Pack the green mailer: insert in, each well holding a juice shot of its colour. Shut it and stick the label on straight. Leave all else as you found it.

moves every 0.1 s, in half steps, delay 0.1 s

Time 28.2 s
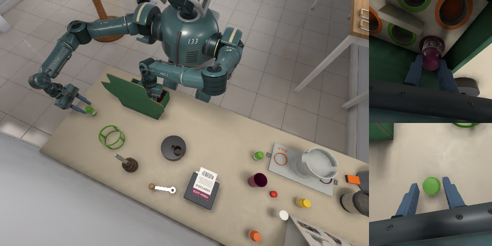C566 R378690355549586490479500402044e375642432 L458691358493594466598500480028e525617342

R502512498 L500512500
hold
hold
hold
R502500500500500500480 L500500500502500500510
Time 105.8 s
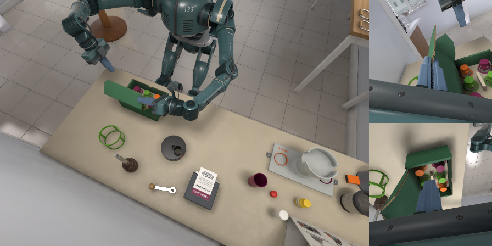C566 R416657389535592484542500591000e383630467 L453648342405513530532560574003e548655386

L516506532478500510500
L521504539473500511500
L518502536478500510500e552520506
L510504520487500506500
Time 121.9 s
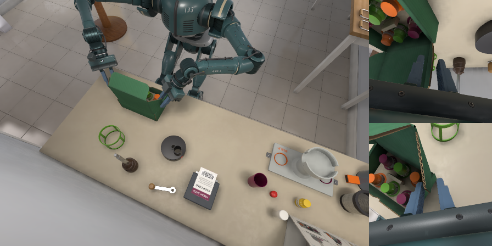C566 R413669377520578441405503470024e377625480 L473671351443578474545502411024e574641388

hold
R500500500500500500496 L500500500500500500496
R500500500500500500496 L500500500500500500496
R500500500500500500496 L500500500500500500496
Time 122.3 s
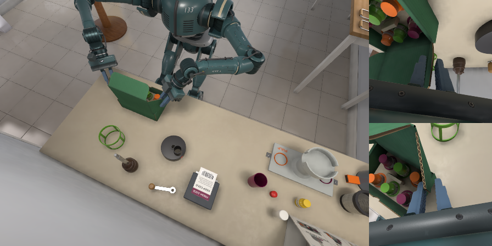C566 R413669377520578441405503470016e377625480 L473671351443578474545502411016e574641388

R500500500500500500496 L500500500500500500496
R500500500500500500496 L500500500500500500496
R500500500500500500497 L500500500500500500497
R500500500500500500497 L500500500500500500497
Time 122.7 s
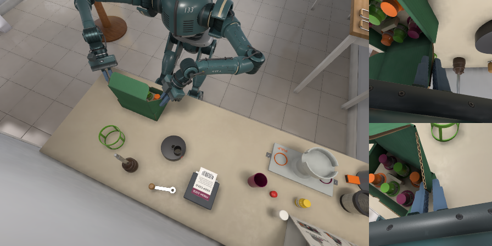C566 R413669377520578441405503470008e377625480 L473671351443578474545502411008e574641388

hold
R500500500500500500497 L500500500500500500497
hold
hold
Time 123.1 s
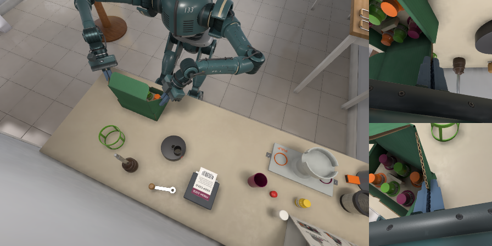C566 R413669377521578441405503470002e377625480 L473671351443578474545503411002e575641388

R500498500500500502506 L500500500500500498506
R502498500500506502500 L498500502500494498500
R506498499502518502500 L495498505500484498500
R512496500502528502500 L492498509501474496500
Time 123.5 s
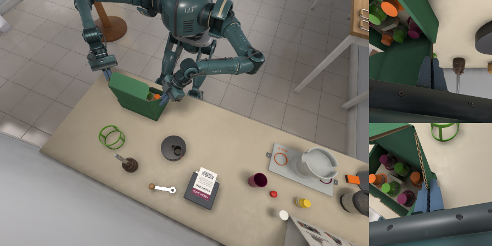C566 R413669377519578441404504474002e378623480 L473671351444578472548503412002e574641388

R516496501504534503500 L490498512501468496500
R516496501504534503500 L489498514500464498500
R516498499502536502500e526462479 L490500512500464498500
R516500499502536502500 L488500512500466498500
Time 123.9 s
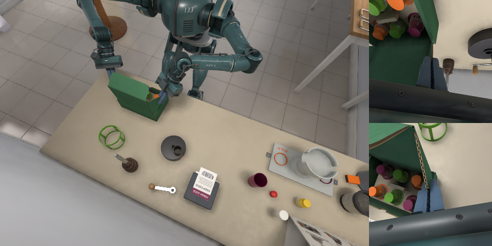C566 R416668377503580439400503499002e382617476 L471670353454579459568502427002e568638387

R517498497502536502500 L488500512500466498500
R515498497501536504500 L488500512500466498500
R514498499500536502500 L490500510500464498500
R514502501495534503500 L492504513496468501500
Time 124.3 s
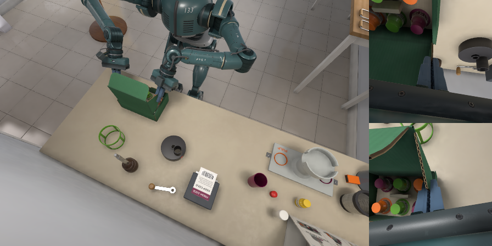C566 R420668376485580442403501526002e389611470 L468670355467579449585501447002e559636386

R516506503486528508500 L493508515487474506500
R517508507480522510500 L497514518479480512500
R516512513473516511500e517490487 L501516518475486514500
R513516515471510513500e510496488 L503520517471490515500
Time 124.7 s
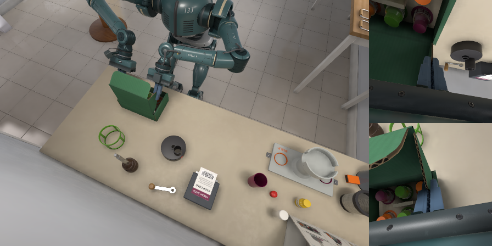C566 R423670377469571437410500544002e393609466 L467672359474571434593501464002e556637385

R511518516469504512500e505508487 L505522517469496514500
R509520516467502514500e501518484 L507522516469500514500
R510520514467500514500e504524478 L508524514469500514500
R508520512469498512500 L506522511471500513500
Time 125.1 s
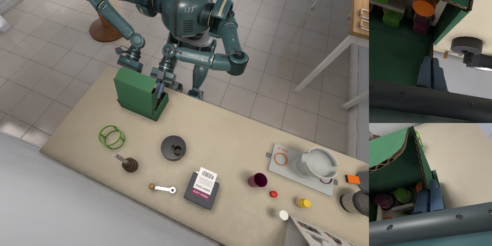C566 R425674381460551424412502547002e394612462 L468676362469550419594503466002e557642385

R506516509473498511500 L504520509475500512500e494520499
R505512507482498507500e503518486 L501514506484500507500e494514499
R506504503491500502500e504508491 L500508502493500503500e498508500
hold
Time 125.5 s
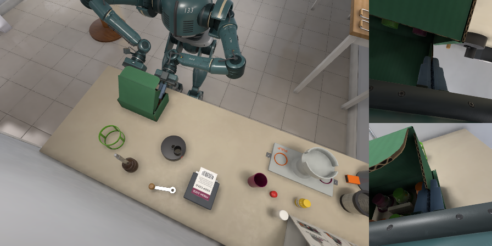C566 R425678383457535416412504547002e395616459 L469679364466534412594504465002e556646385

L500502500
R502498498500498500500
L500502500502500500540
L500502500502500500540
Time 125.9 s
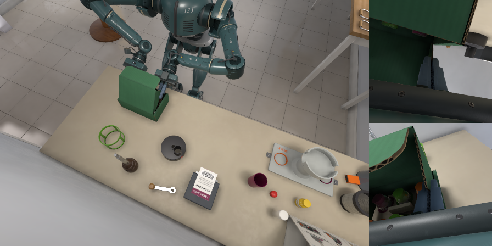C566 R426678383457535417412504547002e395616458 L469679364466534412594504465004e556646385

L500502500500500500540
L500498500500500500532
hold
hold
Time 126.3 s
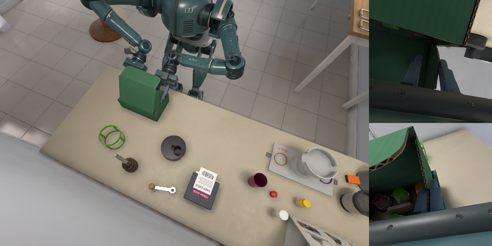C566 R426677382457535417412504547002e395616458 L469679364466534412594504465040e556646385

hold
hold
L504494509
L511486527
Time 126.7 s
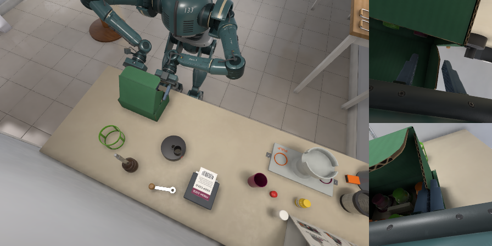C566 R426678382458535417412503547002e395616459 L469679365466534412594504465045e556646385

L517472540501506494500
L520454545503514486500e520460504
L516442532505524474500e537438507
L510438512509534465500
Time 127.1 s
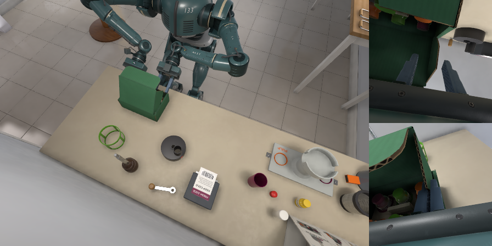C566 R426677382458535417412504547002e395616459 L473670373461539417590496456045e561638386

L505436495510542459500
L505434493510544457500
L505434493511544455500
L505436495511544455500
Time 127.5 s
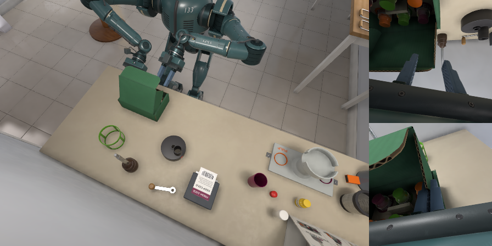C566 R426677382458535417412503547002e395616459 L474657372453559434568476431045e572626390

L501440494510544457500
L497444495510544457500
L488450498510546457500
L478456498510546457500
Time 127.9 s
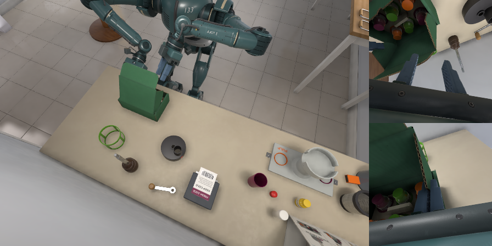C566 R426677382458535417412503547002e395616459 L473644370457578455533467412045e570617392

L468466496509544455500
L456472496509544455500
L448478496508544457500
L442482495510544457500
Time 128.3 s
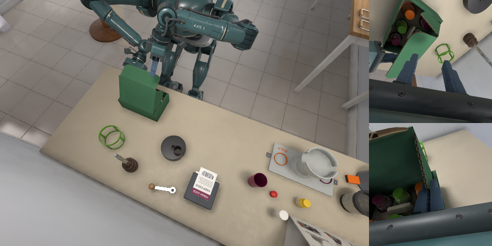C566 R426677382458535417412503547002e395616458 L464638369473592473492470405045e550611392

L440492493510540459500
L438504494511534465500
L440520495513526472500
L445542500518514481500
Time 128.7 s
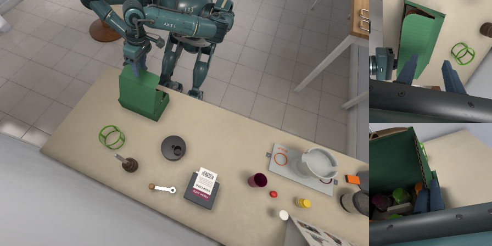C566 R426677382457535417412503547002e395616458 L452638368493599488461486409045e522610399

L458556506516504489500
L486556520e493520493
L507548530502498500500
L515548529
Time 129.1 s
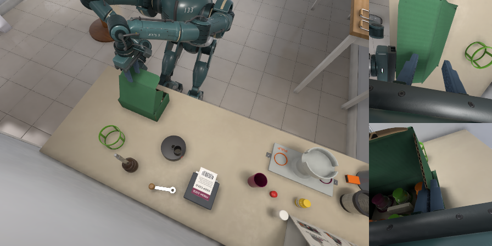C566 R426677382458535417412503546002e395616459 L447649372498600495459495409045e516615400

L508552520
L502556502
L496554489
L493546482
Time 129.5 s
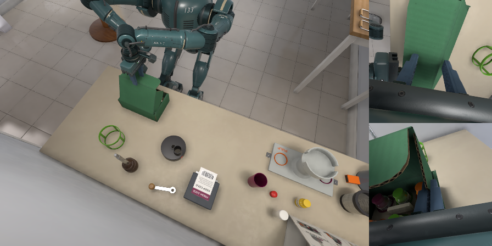C566 R426677382458535417412503546002e395616458 L448660374497600495460495409045e521620395

L493534484
hold
hold
L498504498
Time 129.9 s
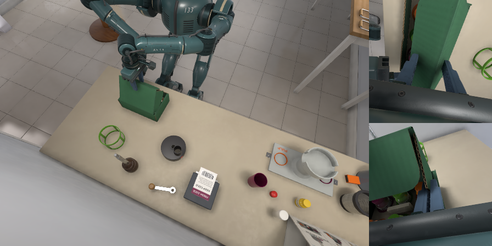C566 R426678383457535417412503546002e395616458 L447664372497600496460495409045e520622395

hold
R500498500498500500512
L500502498
hold
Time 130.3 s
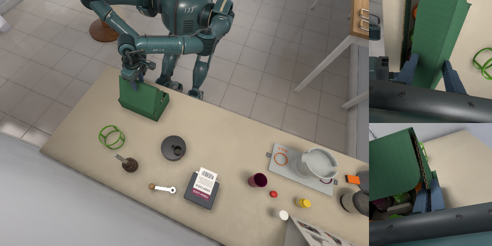C566 R426677382457534416412504547014e395616458 L447665372497600496460495409045e520623395

hold
R503498507502500500500
R514490525507500497500
R522482545511500496500
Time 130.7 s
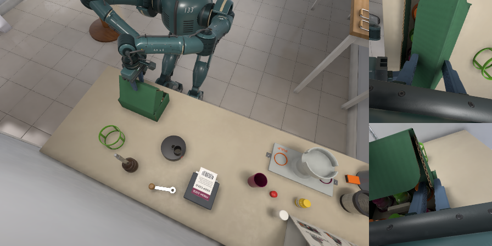C566 R427676385458536417412504547015e395615459 L447665372497600496460495409045e520623395

R523476559516500493500e494466529
R507478562520500492500e483462546 L502504500493500503500
R472484552527500489500e462472574 L504512509484500507500
R443494542533500486500e447484596 L509522518473500511500e552486483
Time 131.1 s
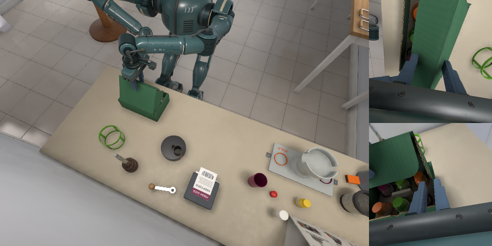C566 R427672397460550423412502547014e390609469 L447665373495599491460489409046e523622394

R430498538536500482500e448494604 L512530525464500516500
R429498531536502482500 L512536525460498517500
R437498519534504484500 L510538524460498519500
R450500505528514483500 L508540520462500519500
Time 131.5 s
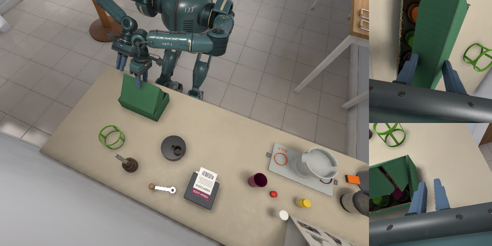C566 R413671403468572439412501548014e381608488 L450672378484592463464460416046e533619391

R463500493520532479500 L509542518464500518500
R472502485516550479500e519486463 L507538516475500512500
R480502478514558478500e528484446 L506530513498500500500
R485502473512560478500e531490443 L504518511522500490500
